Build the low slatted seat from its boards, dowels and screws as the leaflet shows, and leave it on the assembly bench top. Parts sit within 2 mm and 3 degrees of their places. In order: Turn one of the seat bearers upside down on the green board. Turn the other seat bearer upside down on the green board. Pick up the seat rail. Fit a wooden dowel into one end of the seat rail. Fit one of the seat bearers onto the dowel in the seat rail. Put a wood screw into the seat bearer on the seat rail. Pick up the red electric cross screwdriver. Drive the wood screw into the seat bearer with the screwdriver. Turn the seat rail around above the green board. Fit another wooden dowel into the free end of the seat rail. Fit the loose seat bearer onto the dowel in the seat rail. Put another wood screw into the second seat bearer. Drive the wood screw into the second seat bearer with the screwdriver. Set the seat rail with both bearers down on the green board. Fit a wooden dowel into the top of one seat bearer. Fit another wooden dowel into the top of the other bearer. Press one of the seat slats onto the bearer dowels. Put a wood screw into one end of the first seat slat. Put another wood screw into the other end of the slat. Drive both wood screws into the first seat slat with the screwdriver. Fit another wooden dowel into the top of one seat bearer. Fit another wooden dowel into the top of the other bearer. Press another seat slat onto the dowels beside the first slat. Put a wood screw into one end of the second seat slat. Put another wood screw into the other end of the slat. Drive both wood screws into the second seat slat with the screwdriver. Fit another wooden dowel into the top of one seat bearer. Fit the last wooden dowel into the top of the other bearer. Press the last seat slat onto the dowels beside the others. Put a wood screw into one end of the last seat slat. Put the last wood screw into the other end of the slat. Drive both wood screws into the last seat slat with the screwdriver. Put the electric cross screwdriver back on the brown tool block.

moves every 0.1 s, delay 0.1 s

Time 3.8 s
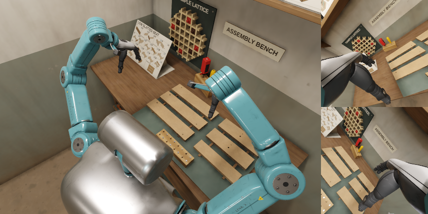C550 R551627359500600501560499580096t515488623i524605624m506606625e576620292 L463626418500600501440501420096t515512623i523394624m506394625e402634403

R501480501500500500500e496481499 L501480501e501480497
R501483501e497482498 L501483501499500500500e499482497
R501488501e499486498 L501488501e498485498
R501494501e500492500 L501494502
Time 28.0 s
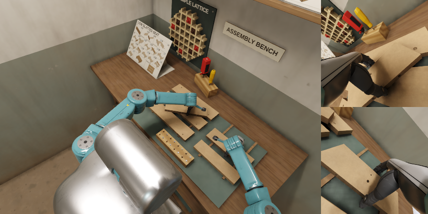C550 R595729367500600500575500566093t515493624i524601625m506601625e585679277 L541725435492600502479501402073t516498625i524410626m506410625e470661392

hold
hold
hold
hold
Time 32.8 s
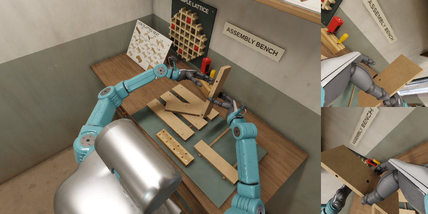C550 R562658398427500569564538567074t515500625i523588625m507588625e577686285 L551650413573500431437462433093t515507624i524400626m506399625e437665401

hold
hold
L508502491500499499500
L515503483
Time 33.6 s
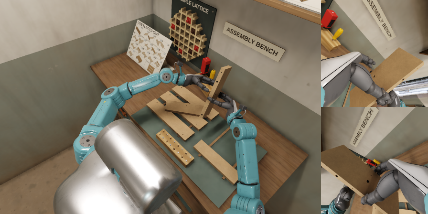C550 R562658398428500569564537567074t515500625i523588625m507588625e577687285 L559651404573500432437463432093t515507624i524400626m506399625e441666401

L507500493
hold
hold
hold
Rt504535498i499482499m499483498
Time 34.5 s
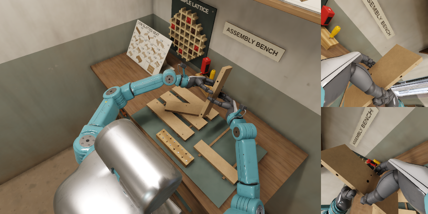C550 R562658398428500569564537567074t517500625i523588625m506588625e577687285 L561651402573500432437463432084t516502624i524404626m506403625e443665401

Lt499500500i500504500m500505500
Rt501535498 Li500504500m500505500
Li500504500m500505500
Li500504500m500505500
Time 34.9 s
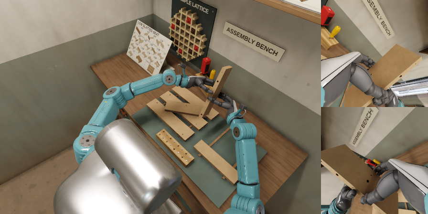C550 R562658398428500569564537567074t516500625i523588625m506588625e577687285 L561651402573500432437463432079t515502624i523408626m506409625e443665401

Li500504500m501500500
Lt501492501i500502500m500503500
Lt501476501i500509500m500510499
Lt502461497i499516499m499518497
Lt502457495i499520499m500520496
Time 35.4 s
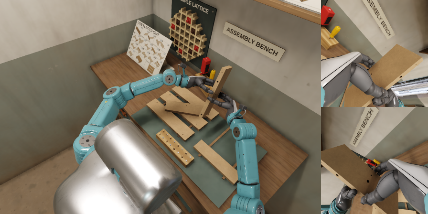C550 R562658398428500569564537567074t516500625i523588625m506588625e577687285 L561651402573500432437463432074t515500625i524411625m506411625e443665401

Li499521499m500521496
hold
Rt501534498i500482499m500483497
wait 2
Rt500517501i500491500m500491499
Rt501500500i499500500m499500500
Rt500499500i500501500m500501500
Rt500499500i500501500m500501500
Rt500498500i500501500m500501500
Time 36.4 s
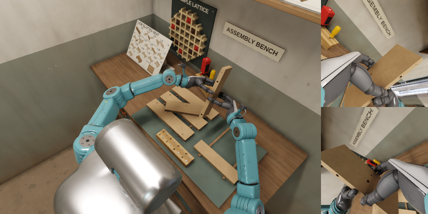C550 R562658398428500569564537567078t515498625i523591625m506591625e577686285 L561651402573500432437463432073t515499625i524411625m507411625e443665401

Rt501497500i500502500m500502500
Rt500494499i500510500m500511500
Rt500496500i500511500m501512500 Lt504458495i498521499m499522496
Rt500498500i500506500m501507500
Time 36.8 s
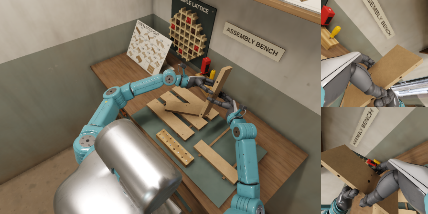C550 R562658398427499569564537567090t516493624i524599626m506598626e577686285 L561651402573500432437463432073t514499625i524411625m507411625e443665401

Rt500501500m501500499
Ri500498500m500498500
Rm500499500
R506501494 Lt505459494
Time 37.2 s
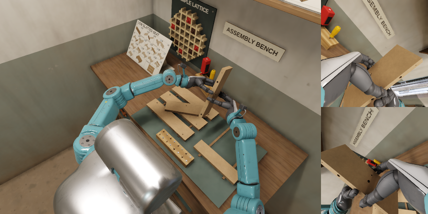C550 R562658398427500569564537567092t516493624i524600625m507601625e577686285 L561651402573500432437463432073t514499625i524411625m506411625e443665401

R516501484499500499500
R522507475496499495500e516497477 L495500504500500501500
R518517471491497488500e519493474 L485503513501499503500
R510526473487496482500e517491477 L478511517505499507500e482493503
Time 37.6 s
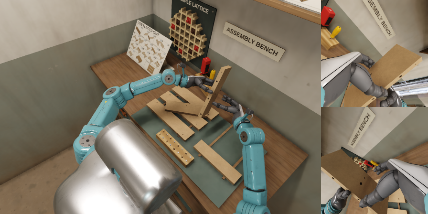C550 R568661390427506568565537566092t515493624i524601625m507601625e580686279 L560651403573501432437462432073t515499624i524411625m506411625e443665401

R502531477485496478500e513489483 L479521512510499513500
R498533481484496477500 L484528505515499518500
R496533482484496477500 L488532501517498521500
R495534483483495477500 L490534500517498522500
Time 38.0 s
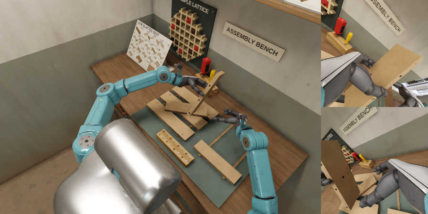C550 R569675381431542559572529563092t515493624i524601625m507601625e586682272 L552662408572526436446462425073t515499624i524411625m506411625e436661402

R495534483483495477500 L491535499517498522500
R495534483483496477500 L491535499517498522500
R494534483484496477500 L491535498517498522500
R493534484484496477500 L491535497517498522500
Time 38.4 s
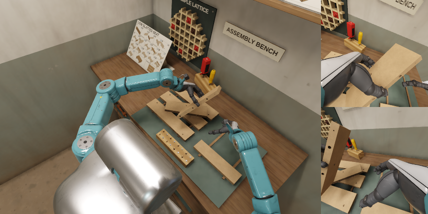C550 R568691373448575541576519562092t515493624i524601625m507601625e588679271 L548678408560562449461467414073t516499624i524411625m506411625e437656402

R493535484483496477500 L492535498517498522500e516490498
R494534485484496478500 L492536498517498522500e519491498
R494531485485496479500e497496511 L492535498517498522500e524493497
R495529487487496482500e496497511 L493535498517498521500
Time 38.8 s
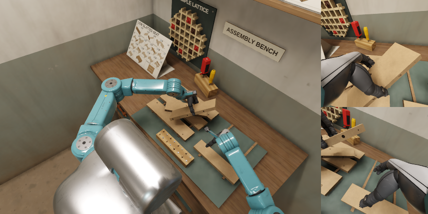C550 R566706365474595520577508563092t515493624i524601625m507601625e587677274 L543695408537587469472479406073t516499624i524411625m506411625e443652401

R495524489489497484500 L494531497516498519500
R496522490490498487500 L494529497514498517500t501459495
R496517492492498489500 L495526498511498515500
R498512495494499493500 L496521499509499513500
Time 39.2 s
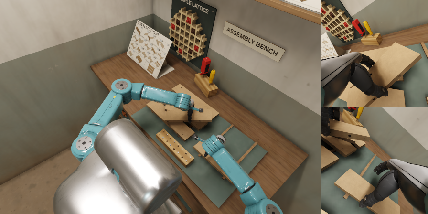C550 R565716360495600504576501565092t515493624i524601625m507601625e585677278 L540708408513599490479493403073t516499624i524411625m506411625e454652399

L496517499508499510500
L497511498506499507500
R500500500500500500500
L500500500
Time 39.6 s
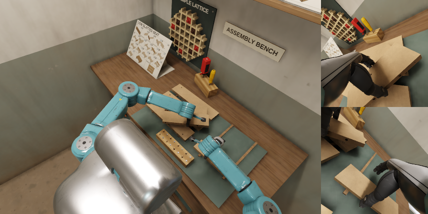C550 R565718359500600500575500566092t515493624i524601625m507601625e584677280 L538715408500600500481500402073t516499624i524411625m506411625e461654397

hold
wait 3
Lt500459495
L500498500
hold
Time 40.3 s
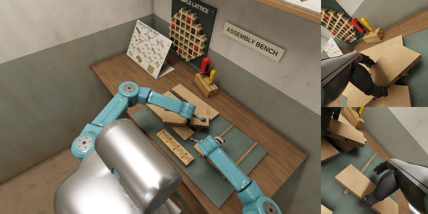C550 R565718359500600500575500566092t515493624i524601625m507601625e584677280 L538715408500600500481500402073t515499624i524411625m506411625e461654397

hold
hold
R500512499t500506500i500495500m500495500 L500512500501501504500
R500525499 L500524500501502507500e511507495
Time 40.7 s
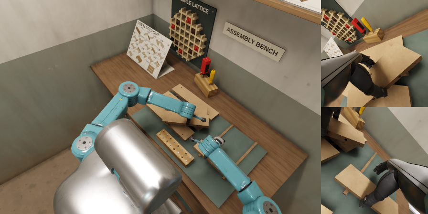C550 R565719359500600500575500566092t515494624i524600625m507601625e584677280 L538715408500600500481500402073t514499624i524411625m506411625e461654397

R500528500i500495500m500495500 L500526499501502506500
R500522500t500505501 L500518500
R499512500t499500500m500498500 L500509499
hold
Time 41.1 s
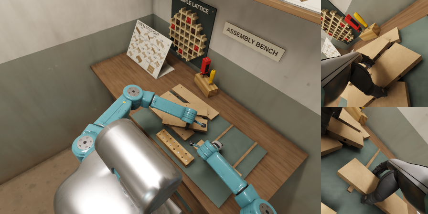C550 R565729359500600500575500566079t516501625i523594625m506595625e583682279 L537724408493600501479500402073t514499624i524411625m506411625e465657395

L500499500
Rt500499500
hold
Rt500505500i500495500m500495500 Lt501479500i500511500m500511499
Rt500505500 Lt501500500i500501500m500501500
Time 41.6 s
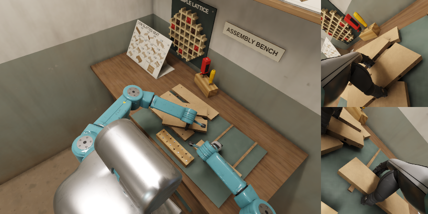C550 R565729359500600500575500566080t515499624i523594625m506594625e583683278 L537725408493600501479500402073t514499624i524411625m506411625e465658395

Ri500495500m500495500 Lt500501500i500499500m500499500
Rt500504500i500495500m500495500 Lt500501500i500498500m500498500
Rt500505500i500495500m500495500 Lt500501500i500498500m500498500
Rt500501500i500495500m500495500 Lt500501500i500497500m500497500
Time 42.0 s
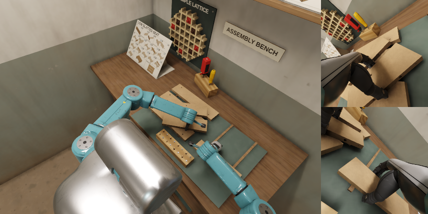C550 R565729359500600500575500566069t515504624i523588625m506588625e583683278 L537724408493600502479500402078t515502624i524409625m507409625e465658395

Rt500499500i500495500m500495500 Lt500505500i500493500m500492500
Rt500501500i501500500m500499500 Li500493500
Rt501517500i500495500m500494499 Lt500501500
Rt502533496i499488499m500488497
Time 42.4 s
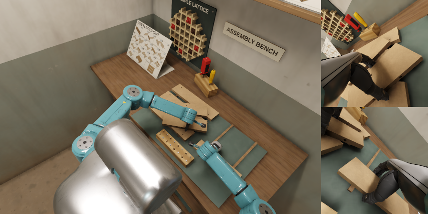C550 R565729359500600500575500566064t515504624i524584625m506584626e583683278 L537724408493600502479500402090t515507624i524402625m507402626e465658395

Rt503542491i498481497m499482495
Rt503540491i498480497m499481495
Rt503540491i498478497m499479495
hold
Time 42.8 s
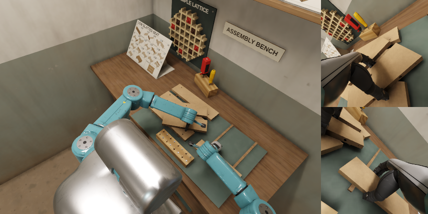C550 R565729359500600500575500566060t515509625i523584625m506584625e583683278 L537724408493600501479500402090t515506624i524401625m507401625e465658395

hold
hold
R500497500 L500497500
R500492500 L500492500
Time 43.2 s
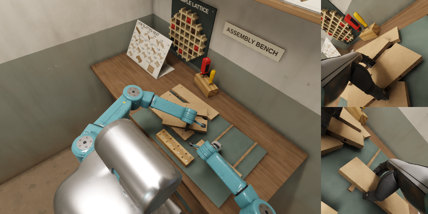C550 R565729359500600500575500566060t515509625i523583625m506583625e583683278 L537724408493600501479500402090t515506624i524401625m507401625e465658395

R500486500 L500486500
R500482500e504489502 L500483500
R500484500 L500485500
R500491500t501540490i499479497m500480495
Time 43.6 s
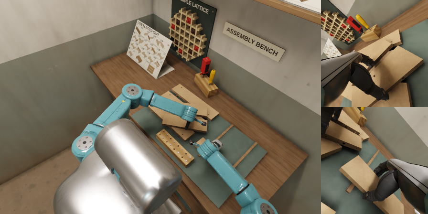C550 R565725359500600500575500566059t516509625i523583625m506583625e584680279 L537719408493600501479500402090t515506624i524401625m507401625e464655395

L500498500
R500499500
hold
R500498500 L500499499
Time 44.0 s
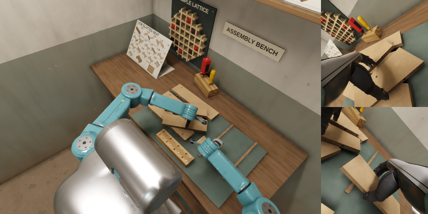C550 R565722359500600500575500566059t515509625i523583625m506583625e584679279 L537718408493600501479500402090t515506624i524401625m507401625e464654395

R499493500500500499500e489518498 L501494499e496520499
R499486500e476532496 L501487499e493540494
R500485500e468534495 L499485501500500500500e495546487
R500488500e465530498 L498488501e499544481
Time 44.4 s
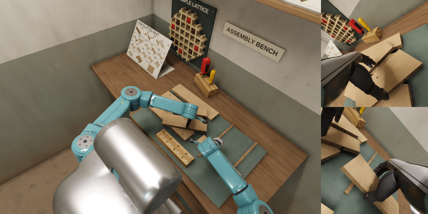C550 R565719359500600500575500566059t515509624i524583625m506583625e580686278 L538715408493600501478500402090t515506624i524401625m507401625e463662394

R500496499e468529500 L499497501e503542479
Re481519500 L499503501e503528486
R501501500 L499503501
hold
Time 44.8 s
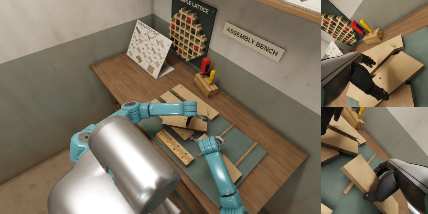C550 R565717359500600500575500566059t515509624i524583625m506583625e567696278 L538712408493600501478499402090t515506624i524401625m507401625e463677388

hold
R501498500501500500500 L499500499500501500500t500498500
R506491497506502501500 L495499498500506500500t500493500i500506500m500506500
R511484492511504502500 L491498496500513500500t500488500i500512500m500511500
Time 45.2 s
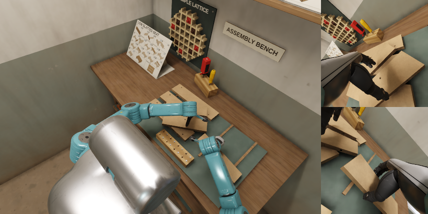C550 R565717359500600501575499566059t515509624i524583625m506583625e568696278 L537712408493600501478500402089t515505624i524401625m507401625e463678387

R516477489517506504500 L486497494499519500500t500487500i500511500m500512500
R519474488520507505500 L483497493499523500500t500488500i500511500m500512500
R520472488523508505500 L481497492499525500500t500488500i500511500m500512500
R518472489524509506500 L480496491499526499500t500489500i500511500m500512500
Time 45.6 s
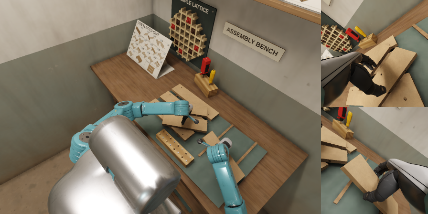C550 R571708356496597523581490558059t515509624i524583625m506583625e571699268 L532711406494600503454500411061t515491624i524414626m507414625e452679391

R516473490524509507500 L479495491498527499500t500490500i500512500m500512500
R514474492523508507500 L479494491498527500500t500491500i500513500m500512500
R512476494523508507500 L479494492498527500500t500491500i500512500m500511500
R509478496524509507500 L480495492499527500500t500491500i500506500m500506500e464488505
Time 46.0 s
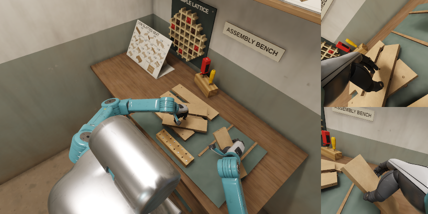C550 R578696353492583556588480542059t514509624i524583625m506583625e570704256 L524709402496600503424499435033t515478624i524430626m507430626e436678395

R506480498524509508500 L480495492499528499500t501498499i499503499m500503499
R503482500523508508500e480516491 L480496492498527499500t501486496i499509498m499509497
R502485501523509509500e476517495 L480497492498527500500t500499500i500501500m500501500
R499487503523509509500 L481498492498527500500t501489497i499505498m500505498
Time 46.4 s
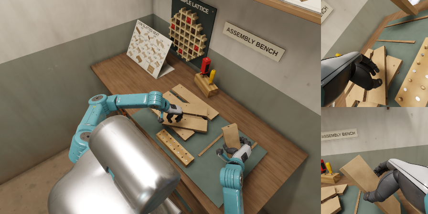C550 R581687353492558581595480524059t514509624i524583625m506583625e563710250 L515707398498600503405499470015t516469623i523439625m506439624e422673396

R497491505523509509500t505540491 L482499493498528500500t500505502i500496501m500496501
R495494506523508509500 L483500494498527499500t500504502m500497501
R494498507521508509500e465514503 L485502495499526499500t499506502
R494502507519508508500e475509501 L487504495499525500500
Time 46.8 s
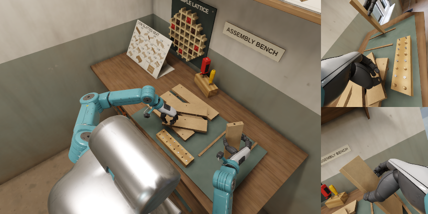C550 R580682355497527596599488507060t514509624i523583625m506583625e548718251 L508706395500600502400499509014t516467624i523438625m506438625e414670395

R495507506517506507500e478507500 L489506495499523500500
R495511505514505506500e478506499 L491508496499520500500
R496515503509503504500e488503495 L494516498500514500500
R497518502e498501491 L497522499500508500500
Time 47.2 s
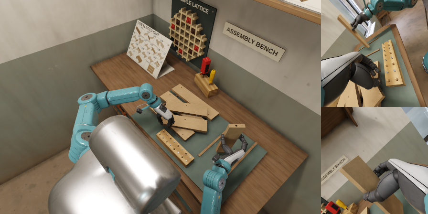C550 R579683358505503600600498495060t514509624i523583625m506583625e538721251 L503709393501600500409500541017t515469624i523437626m506437625e412670395

R500513500e502500493 L499517499
R500505500e501500497
hold
hold
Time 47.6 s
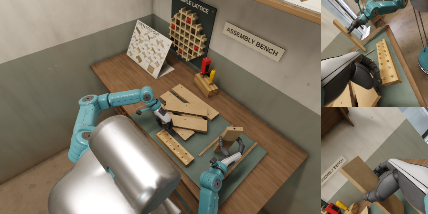C550 R578688359506500600600500494060t514509624i523583625m506583625e538721249 L502715393501600500412500547017t515469624i523437626m506437625e413673394

hold
R500502492e504500490 L500509499
R499506485e503500482 L500518498
R499509487e498501483 L500520498
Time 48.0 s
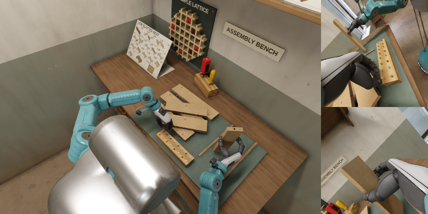C550 R578688358506500600600500494060t514509624i523583625m506583625e538721248 L502716393501600500412500547017t515469624i523437626m506437625e413673394

R499509494e496501491 L500514499
R499506502e500500499 L500509500
R500502506e504499503
R501500507e504499506
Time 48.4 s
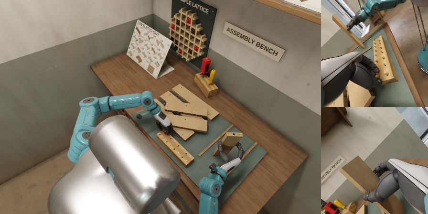C550 R577692354506500600600500494060t514509624i524583625m506583625e538722243 L502722392501600500412500547017t515469624i523438625m506437625e413675393

R501500508e503500507
R500500508e504499507 Li501499500
R500500508e506498506
Re505499503
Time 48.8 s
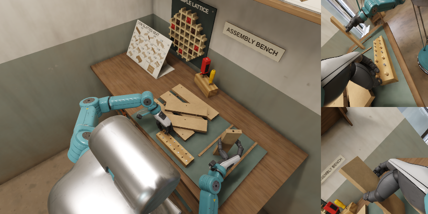C550 R578692358506500600600500494060t515509624i524583625m506583625e539721246 L503722392501600500412501547017t515469624i524438625m506437625e413675393

hold
hold
hold
hold
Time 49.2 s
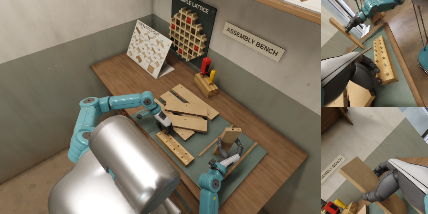C550 R578692359506500600600500494060t515509624i524583625m506583625e541721247 L503722392501600500412501547017t515469624i524438625m506437625e413675393

hold
Li500499501
hold
hold
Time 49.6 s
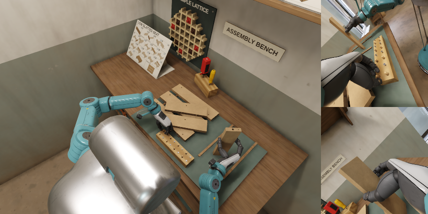C550 R578692359506500600600500494060t515509624i524583625m506583625e541721247 L503722392501600500412501547017t515469624i524438625m506437625e413675393

Lt500498500i500502500m500502500
Lt500495500i500506500m500505500
Lt500495500
Lt500500499i500507499m500505500
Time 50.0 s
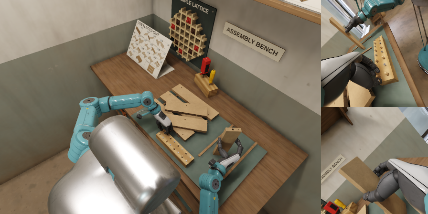C550 R578692359506500600600500494060t515509624i524583625m506583625e541721247 L503722392501600500412501547014t515468625i524439626m506439625e413675393

Lt500501499i500507499m500505500
L500501500t500501500i500506500m500505500
Lm500505500
Lt500497499i499501499m500501499
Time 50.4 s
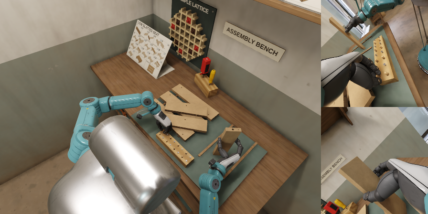C550 R578692359506500600600500494060t515509624i524583625m506583625e541721247 L503722392501600500412500547006t515468624i524448626m506446625e413675393

Lt500496499i499501499m500501499
hold
Lt501497500i500501500
hold
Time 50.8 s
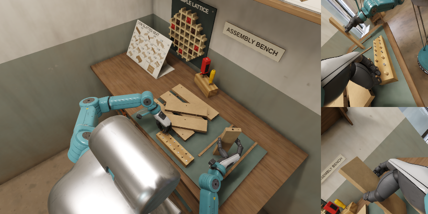C550 R578692359506500600600500494059t515509624i524583625m506583625e541721247 L502722392501600500412500547003t515467624i523449625m506448625e412675393

hold
L500499500
L500496500
L501491500m500501500
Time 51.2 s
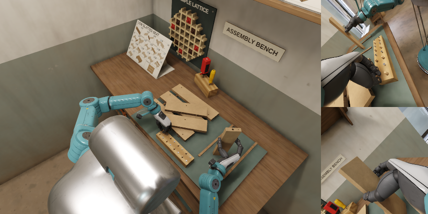C550 R578692359506500600600500494060t515509624i524583625m506583625e541721247 L502722392500600500412500547002t515466624i524449625m506448625e412675393

L500487500
L500483500t500498500
L500479500
L502474499i500502500
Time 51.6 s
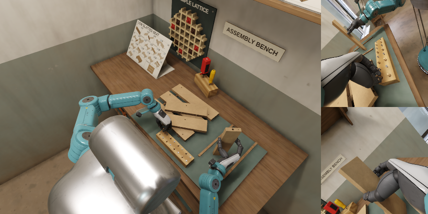C550 R578692359506500600600500494059t515509624i524583625m506583625e541721247 L502717392501600500412500547001t515465624i524449625m506448625e412674394

L505469498500499500500m500501500
L514462494500497500500t500498499m500502500
L523458490499495500500t500497499i499503499
L530456487500494501500
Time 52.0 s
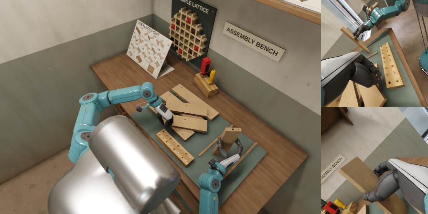C550 R578692359506500600600500494059t515509624i524583625m506583625e541721247 L505704391501600501411500545000t515464624i524450626m506448625e415670396

L534455485500493500500m500502499
L538456483500493500500
L540458482500494500500e546479504
L542460481500494500500
